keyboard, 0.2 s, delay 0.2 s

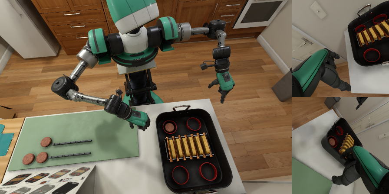R -45 690 236, -2 97 -25, 99 5 10, 42, tips 16 8 124, 15 85 125, 6 43 74, -10 40 66, -21 39 59. L 363 646 398, 0 100 0, -41 0 91, 63, tips 15 7 124, 15 -100 126, 6 -43 74, -10 -41 66, -21 -39 59. Base. Camera 846, -2 86 51, 100 2 0

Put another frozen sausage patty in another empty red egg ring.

R> a45 f7 s10 k1 e4 x1 L> x1
